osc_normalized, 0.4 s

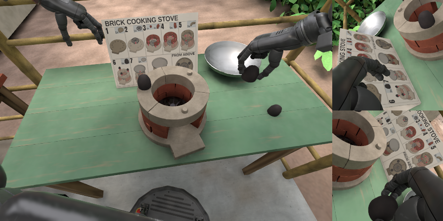R 503 -164 1024, 0 -1 -100, 43 90 -1, 36, tips 15 20 124, 23 72 125, 5 71 125, -10 43 56, -22 42 51. L 519 386 1058, 0 0 -100, -37 93 0, 85, tips 15 4 125, 24 -96 126, 6 -96 125, -10 -40 66, -21 -39 60. Base. Head 11 52. Camera 98 16 1341, 56 12 -82, 20 -98 -1

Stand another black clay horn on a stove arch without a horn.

[0.070, 0.676, 0.190, 0.000, 0.000, 0.000, 0.57, 0.000, 0.000, 0.000, 0.000, 0.000, 0.000, 0.000, 0.000, 0.000, 0.000, 0.000, 0.000, 0.000, 0.000, 0.000, 0.001, 0.005, 0.000, 0.000, 0.000, 0.000, -0.77, 0.000, 0.000, 0.000, 0.000, 0.000, 0.000, 0.000, 0.000, 0.000, 0.000, 0.000, 0.000, 0.000, 0.000, 0.000, 0.000, 0.000, 0.000, 0.000, 0.000]
